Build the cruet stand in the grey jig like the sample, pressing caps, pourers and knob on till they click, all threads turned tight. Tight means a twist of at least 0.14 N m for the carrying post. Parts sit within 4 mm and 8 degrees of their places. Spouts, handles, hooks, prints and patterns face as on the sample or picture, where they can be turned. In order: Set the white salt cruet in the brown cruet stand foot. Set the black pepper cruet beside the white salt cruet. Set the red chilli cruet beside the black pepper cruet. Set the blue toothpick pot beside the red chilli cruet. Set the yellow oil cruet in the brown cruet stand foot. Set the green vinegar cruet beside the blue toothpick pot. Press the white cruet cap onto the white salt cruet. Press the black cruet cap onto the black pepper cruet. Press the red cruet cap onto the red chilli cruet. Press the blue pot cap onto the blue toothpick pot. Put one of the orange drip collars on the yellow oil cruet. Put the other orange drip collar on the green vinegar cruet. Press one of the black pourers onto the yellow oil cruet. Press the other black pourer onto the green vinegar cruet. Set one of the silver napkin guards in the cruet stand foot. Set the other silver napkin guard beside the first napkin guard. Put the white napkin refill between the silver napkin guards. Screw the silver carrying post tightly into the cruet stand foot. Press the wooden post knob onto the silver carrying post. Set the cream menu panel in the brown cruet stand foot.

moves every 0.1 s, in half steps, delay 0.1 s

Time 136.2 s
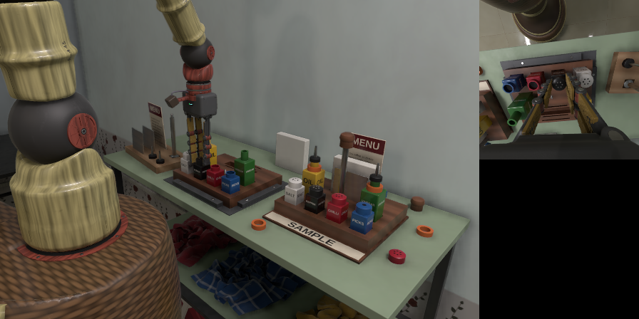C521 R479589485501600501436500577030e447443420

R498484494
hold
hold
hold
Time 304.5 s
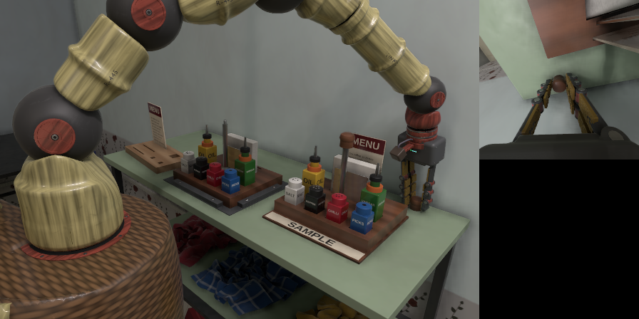C521 R617605453518598512446500584031e518483417

hold
hold
R496474500500504500500
R494450502500508500500
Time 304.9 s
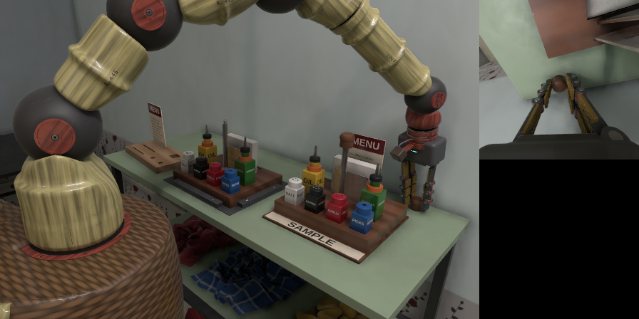C521 R617605453518598512446500584031e518483416

R488422508498512498500
R480410513498516498500
R467400521500520498500
R455402528500520500500
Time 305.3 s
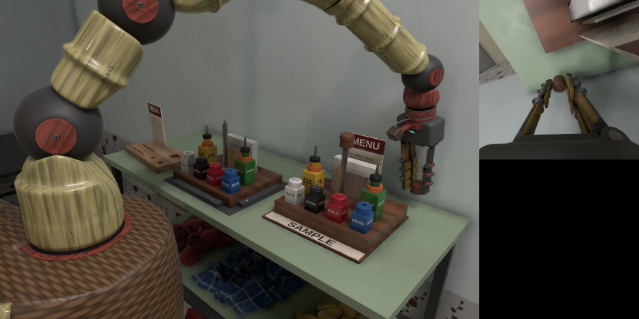C521 R614589455520597509455501589030e510471417

R445404534498520500500
R437412538498522500500
R429420540500522500500
R421428541500520500500
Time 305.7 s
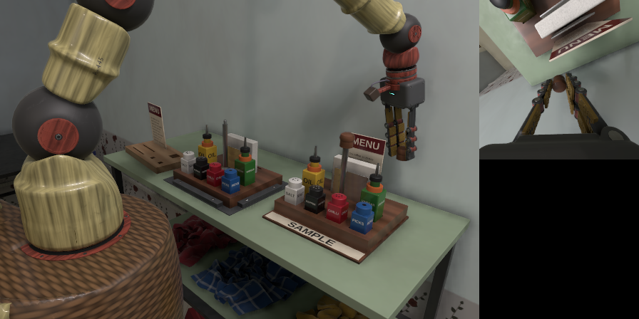C521 R604572462523597506468502595030e500462418

R415434541500520500500
R409440541500522500500
R407446541500522498500
R403452539500520498500
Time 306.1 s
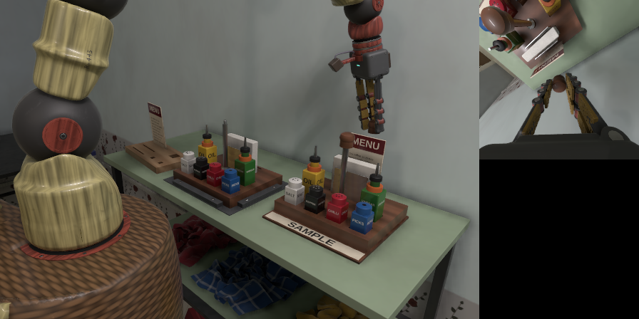C521 R586558471524597503483501599030e485451419

R399456537500520500500
R397460534500522500500
R397466532500522500500
R393470530500520500500
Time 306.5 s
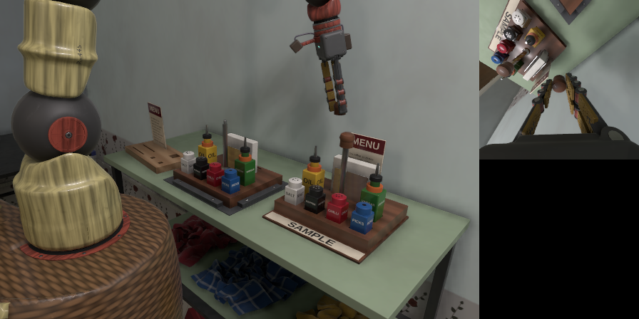C521 R563548480527596498501501600030e467442418

R393474528500520500500
R391478524500522500500
R389484522500522500500
R387488518500520500500
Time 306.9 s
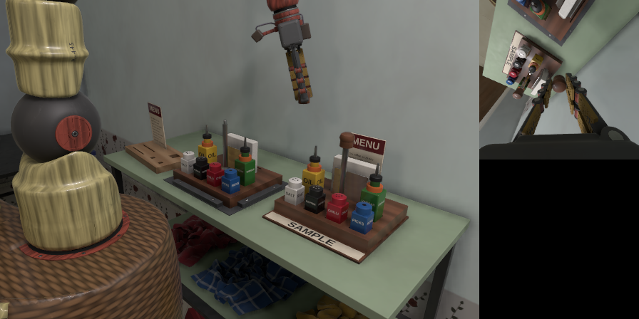C521 R543544485527596495515501599030e458439417

R389494514500520500500
R388498512500522500500
R388506508502522500500
R392514504502520500500
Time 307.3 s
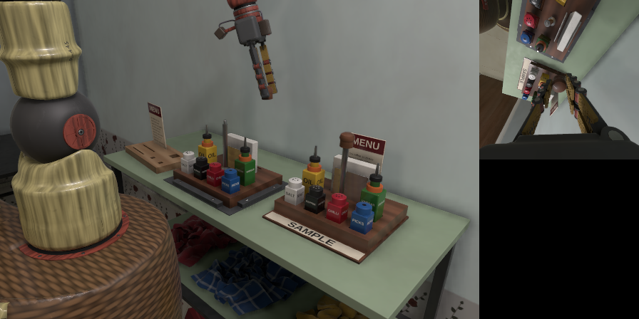C521 R519542489528596491530501595030e447437413

R408526499502518502500
R428534498500516502500
R458532497500510502500
R482526497500506502500
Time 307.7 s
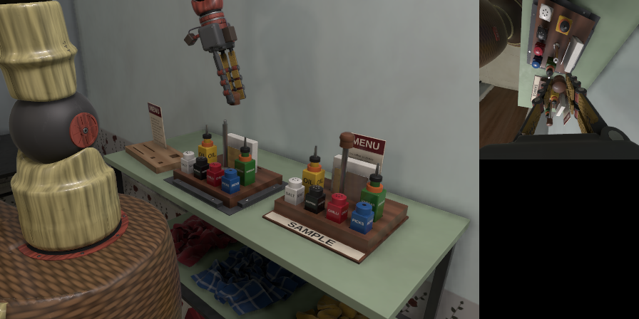C521 R499547490527595488543499590030e442436412

R496514496
hold
hold
hold
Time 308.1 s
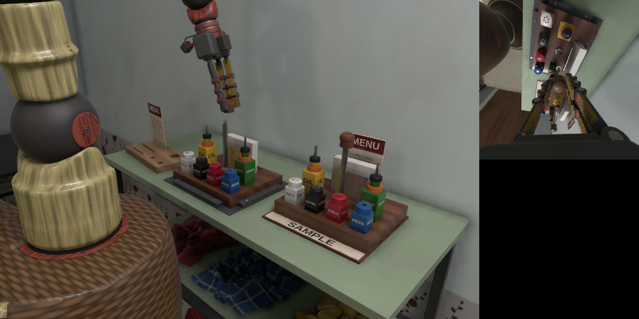C521 R496552490526596487545500589030e442437413

hold
hold
hold
R504498496
hold
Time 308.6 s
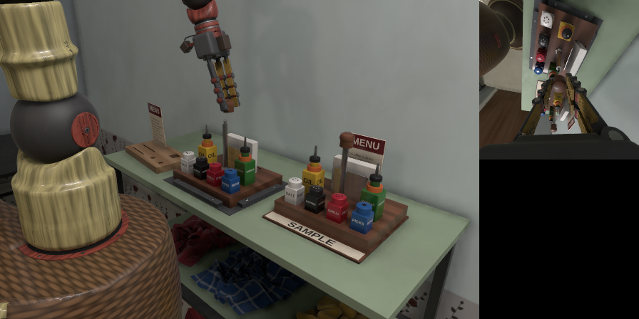C521 R496551490526596487545500589030e442437413

R502498496
hold
hold
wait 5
R486514506494500486500
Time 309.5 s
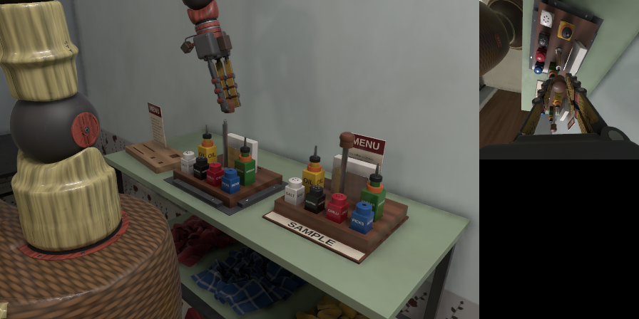C521 R497552490526596487545500589030e442437413

R472530511489500476500
R474530511491500482500
R490518504
R506506494
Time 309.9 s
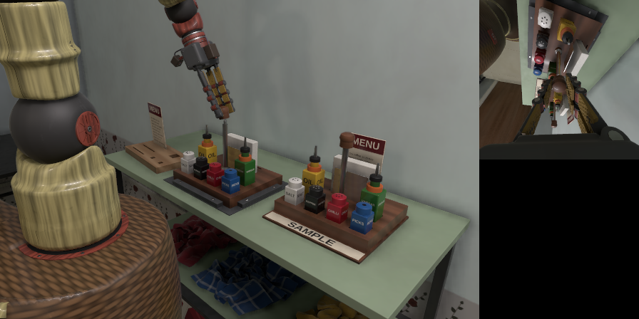C521 R492557492537591481546500589030e441439419

R510502488
R506502492
R502504496
R500506498
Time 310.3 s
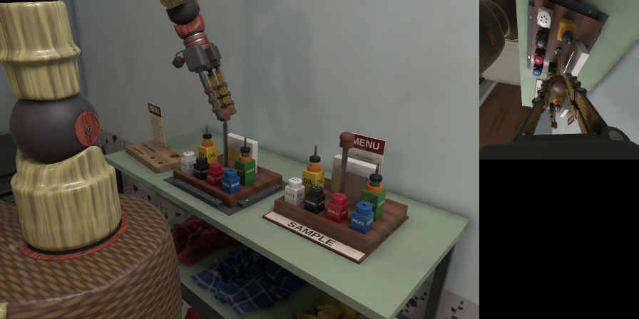C521 R493558491536591482546499589030e441439419

hold
hold
hold
R504498494508500512500
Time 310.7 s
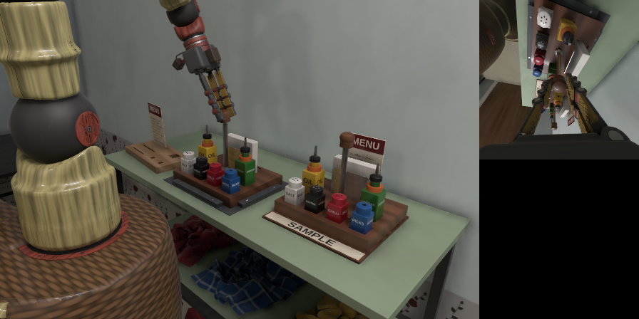C521 R493559491537591482546500589030e441440420

R506500494513500524500
R508498494515500527500
R506500494511500520500
R502506496506500510500
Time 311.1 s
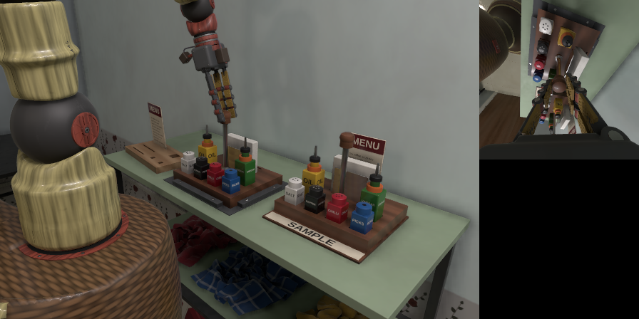C521 R494560491520597490546499589030e443438415

R500514498
R500520498
R500526496
R500530496
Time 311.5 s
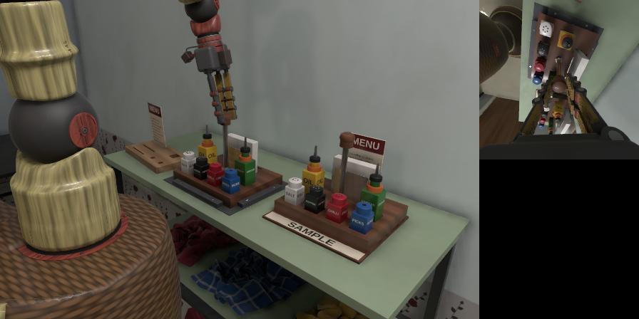C521 R494560491520598491546499589030e444438416

R500534496
R500534496500500502500
hold
hold
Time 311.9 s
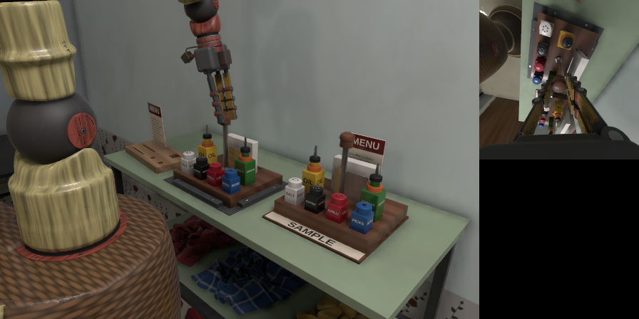C521 R494560491520598491546499589030e444439417

R500522496
R500510496
R500502496
R500494496
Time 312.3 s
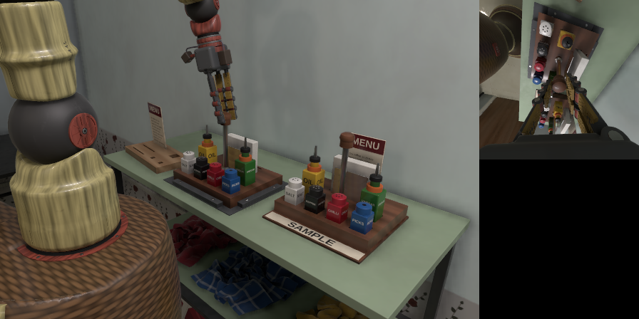C521 R494560491520598491546499589030e444439416

hold
R500492498
hold
hold
R500492498500500502515
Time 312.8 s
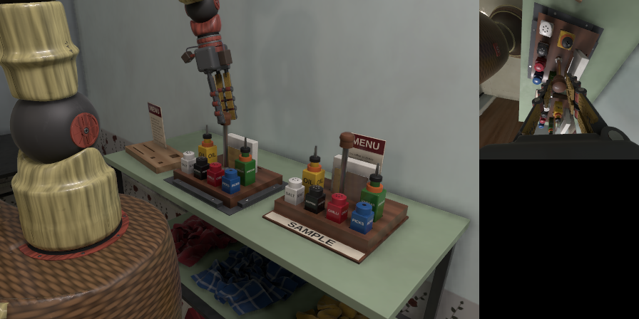C521 R494560491520598491546499589030e444438415

hold
hold
hold
hold
hold
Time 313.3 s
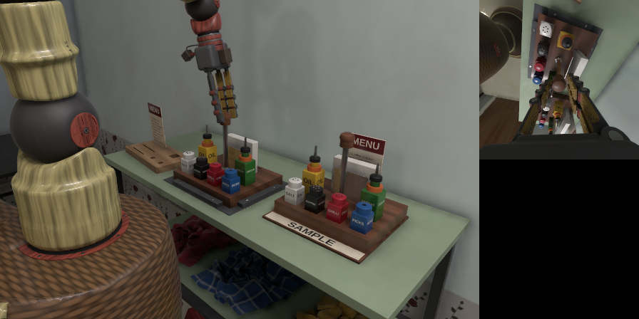C521 R494559491519598491546499589042e444438415

hold
hold
hold
hold
R500468496
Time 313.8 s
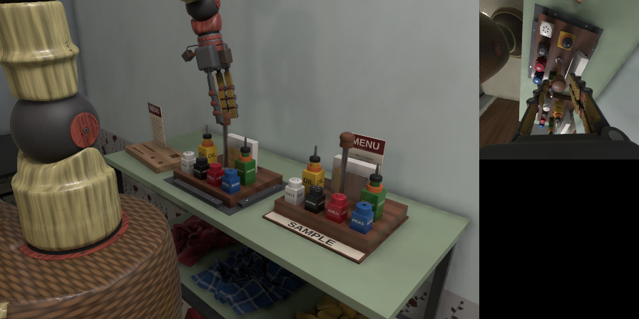C521 R494560491519598491546499589045e444438415

R498442500
R477448521502504500500
R452476544504510502500
R436494568504512502500
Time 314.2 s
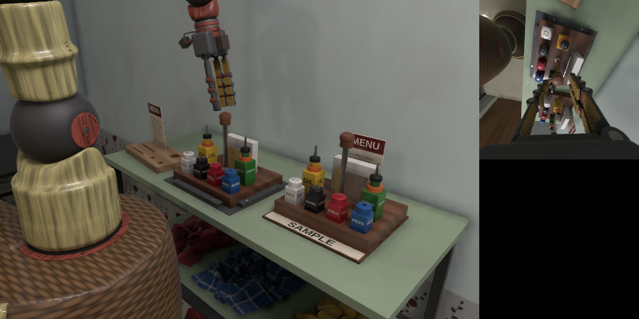C521 R491551494518598492547498588045e442437413

R429500576506514504478
R425504577508516504500
R425504573508516504500
R425504573508514506500
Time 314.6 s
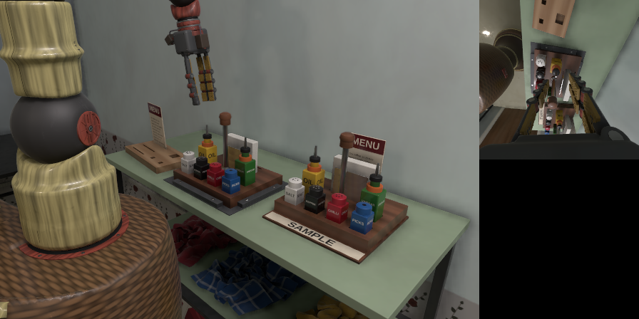C521 R476552511516599494557496582045e441439421

R425504575508514506500
R425506575508516506500
R425510575508516506500
R427510576508514506500
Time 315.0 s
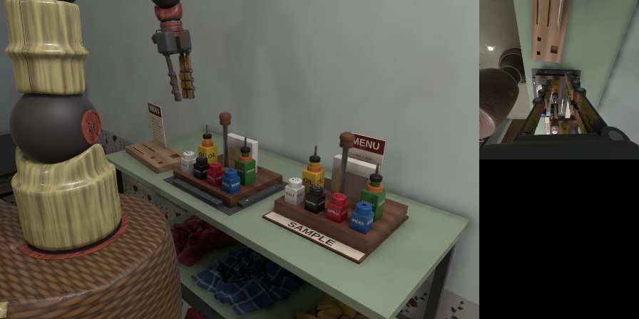C521 R457554530511599497567495574023e437444436

R427510576508514506500
R425512575508514506500
R427514574508514506500
R436516564508514506500
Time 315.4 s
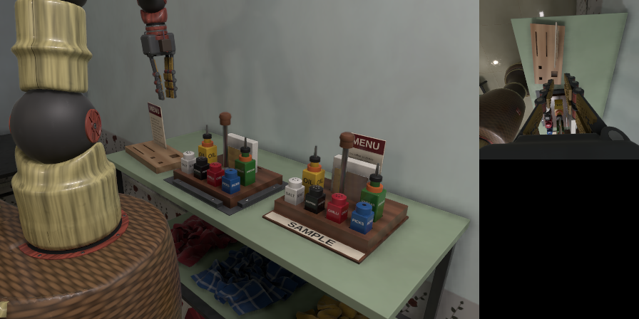C521 R443557545508600499573495568023e434448445

R448516552508512506500
R467514535506508504500
R481510519
R494504506502502502500
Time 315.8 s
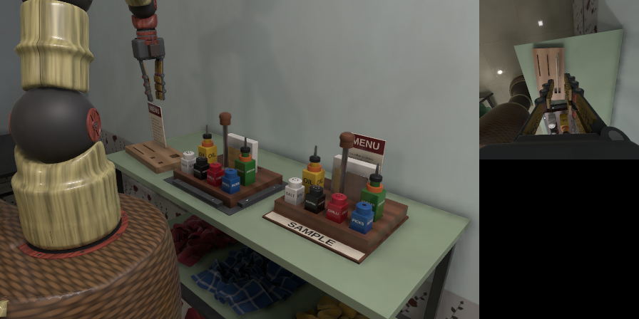C521 R433561555505600502578495562023e431454454

R498500500
hold
R502498496502500500500
hold
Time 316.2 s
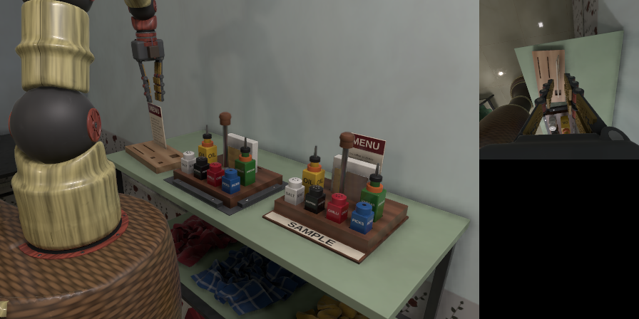C521 R433561556504600502579495561023e431455455

hold
R500496498
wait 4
R500494496
hold
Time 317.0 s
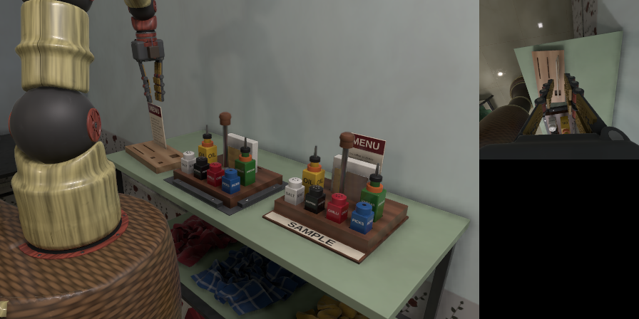C521 R433561556504600503579495561023e431455455

hold
hold
R500514492502500500500
R498530490502500498500
R498540492502500498500
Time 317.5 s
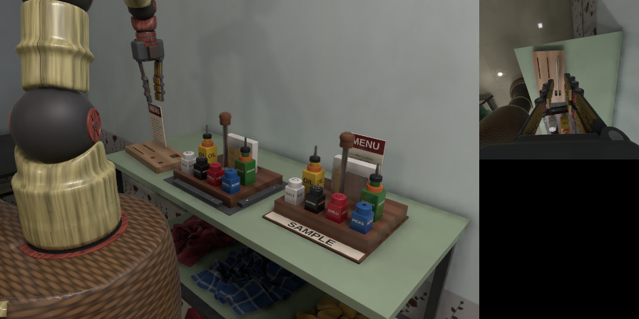C521 R433562556504600504579494561023e431455455

R500540496502500500477
R502532496
R502518498
R500506498
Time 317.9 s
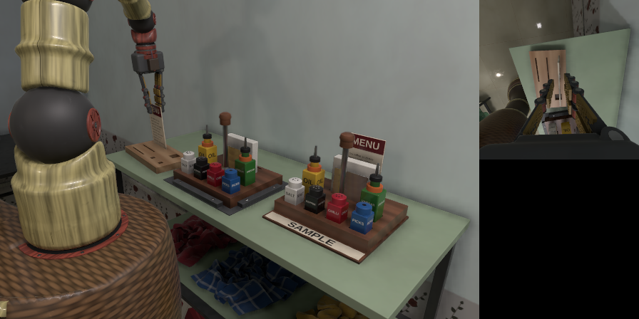C521 R433571555505600504579494561023e430457456

hold
hold
hold
hold
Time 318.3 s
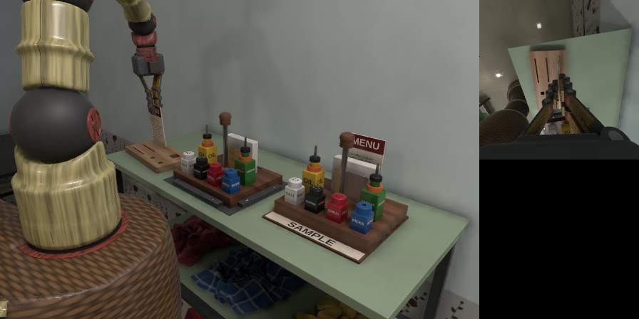C521 R432573555505600504579493561002e430457457

R500488496
R500480496
R500470496
R504464496
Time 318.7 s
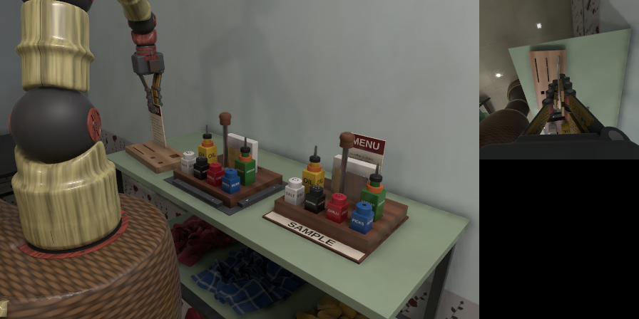C521 R432571555505600505579493561002e430457456

R530466493500498500500
R562472490
R589478483498498502500
R599480477498496502500
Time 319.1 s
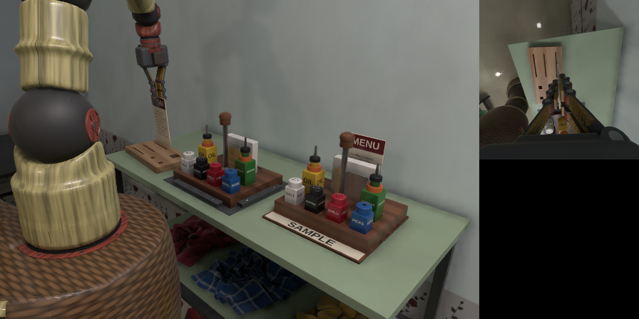C521 R439565554505600505578493562002e433455454

R601484469
R597486465498498500500
R595486459498496500500
R594486457498496500500
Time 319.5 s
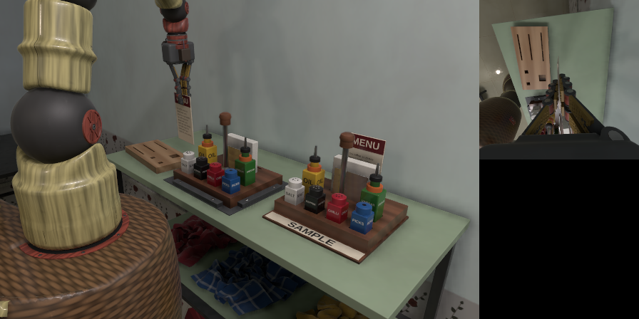C521 R463562548503600503577496564002e444452449

R594488451498498500500
R592490447498496500500
R588490443
R586490439498496500500
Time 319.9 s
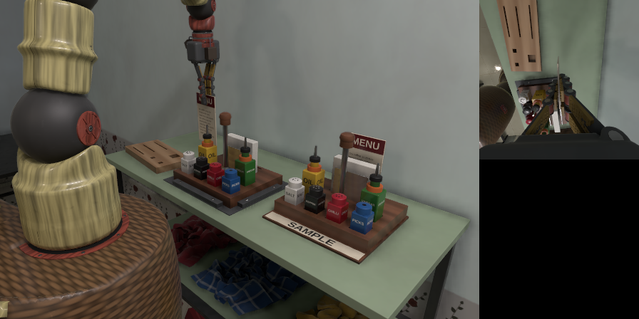C521 R480561539502600502575497566002e449450444

R582490437498496502500
R580492433
R577496429498498500500
R573498426498496500500
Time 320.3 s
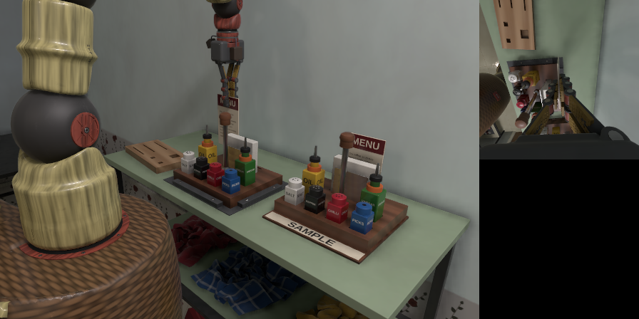C521 R498560526501600502574498568002e456448438

R560502430
R548504440498498500500
R529506457498498500500
R515508474
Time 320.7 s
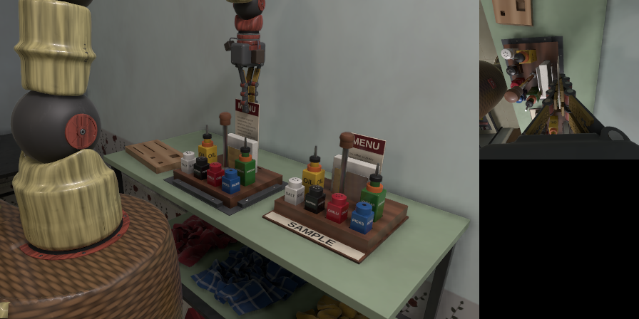C521 R512560511500600501572499569002e460446431

R506502490
R502498496
hold
hold
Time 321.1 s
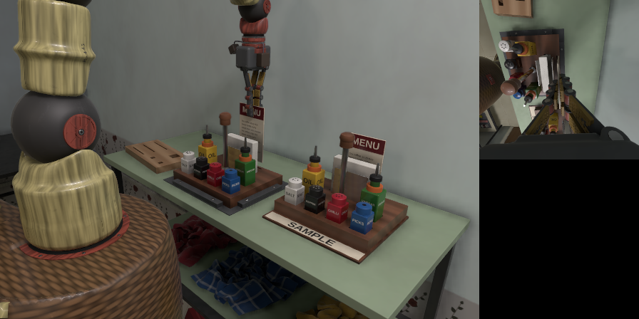C521 R514562508500600500572500570002e460446430

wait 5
R496506492
R492514488
R494514490
R498510496
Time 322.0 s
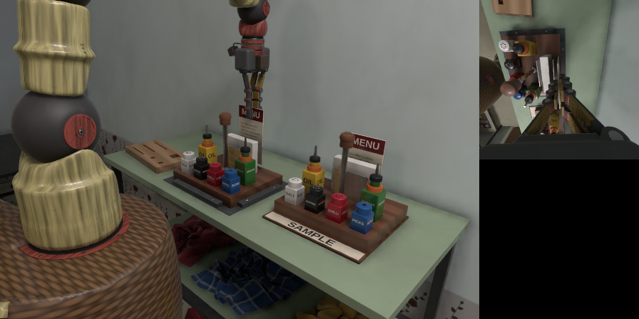C521 R513564507500600500572500570002e460446430

R500510498
R500510498
R500504496
R500498496
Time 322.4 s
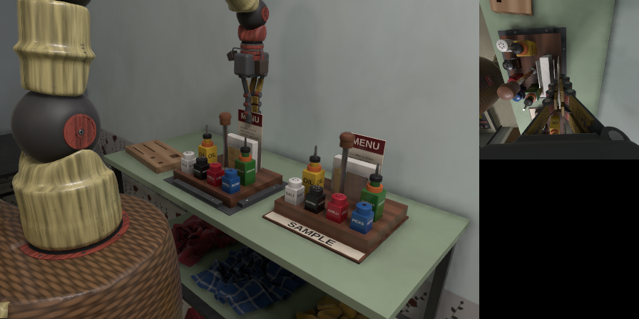C521 R513567507500600500572500570002e461447431

hold
hold
R502502500
R504508502498500500500
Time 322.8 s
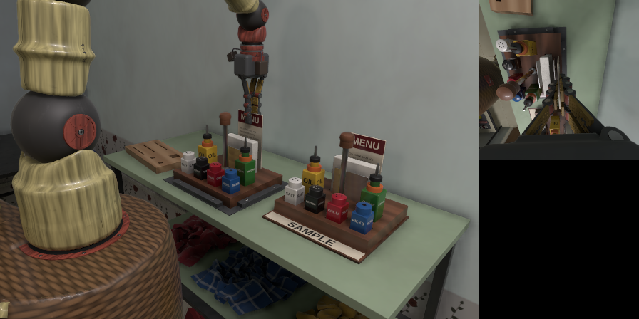C521 R513567507500600500572500570002e461447431

R504510500
R502510498
R500508496
R500506496
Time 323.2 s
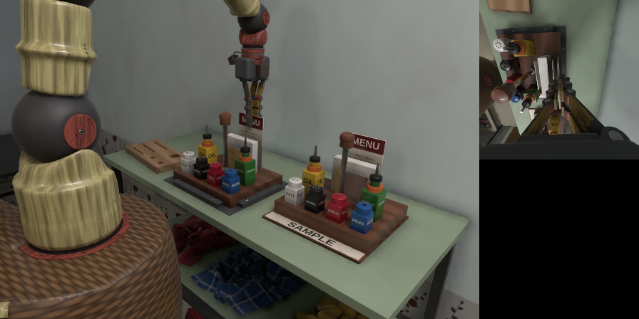C521 R514570508500600499572501570002e462448433

hold
hold
R500498498
R500498498500500500520
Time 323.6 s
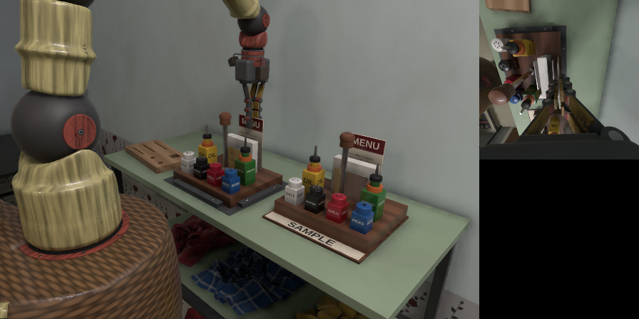C521 R514570508500600499572500570002e462448433

R500496498
hold
hold
hold
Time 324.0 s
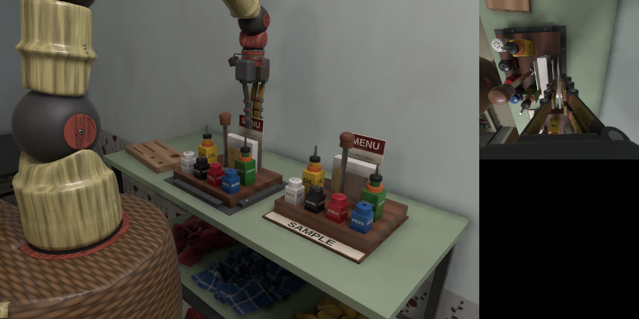C521 R514570508500600499572501570013e462449433

hold
hold
hold
R500498498
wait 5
R500482498
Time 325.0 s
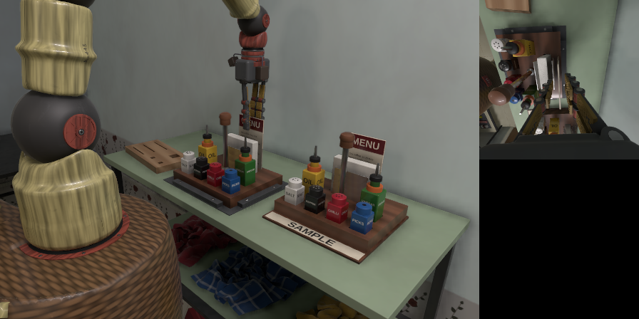C521 R514570508500600499572501570026e462449433

R500466498
R500452498
R498448494500500500540
R489438484500500500540
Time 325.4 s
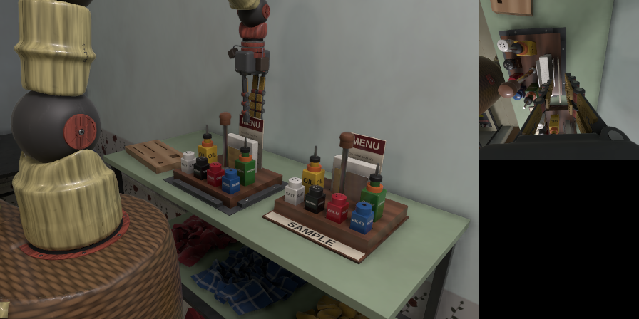C521 R513563508500600500572500570026e461447431

R477428473500500500540
R471426469500500500540
R473432471500500500540
R481450479500500502540
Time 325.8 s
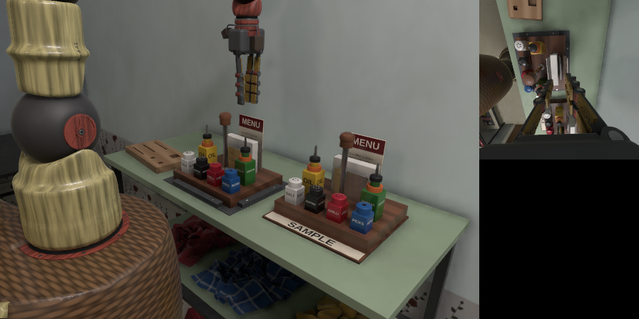C521 R508549503501600500572500570029e455441423

R490468488500500502540
R496486494498500502540
R500494496498500500540
R500496496500500500540
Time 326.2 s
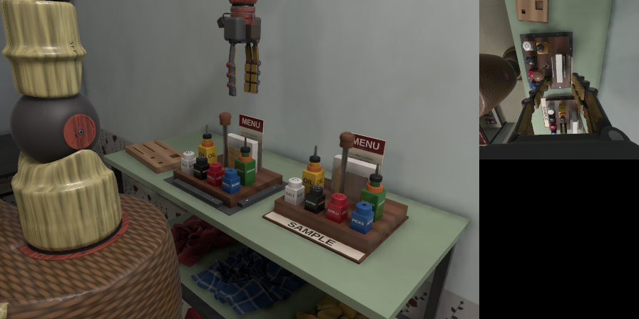C521 R506544501500600500572500570062e452439419

R498496496500500500540
R498496496500500500540
R500498498500500500540
R502498498500500500539
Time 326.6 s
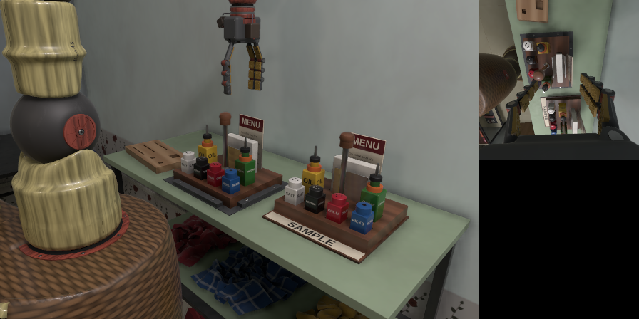C521 R506543501500600499572500570102e452439419

hold
R500496496
hold
hold
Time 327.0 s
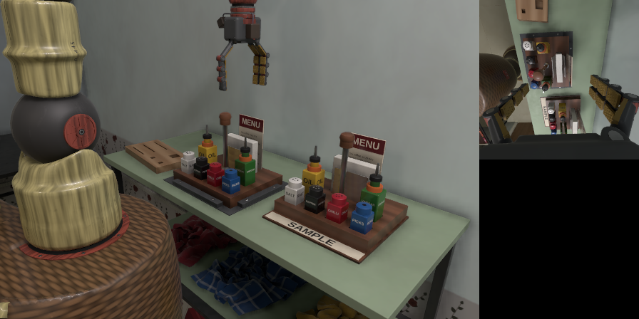C521 R506544501500600499572500570132e452439419

hold
hold
hold
hold
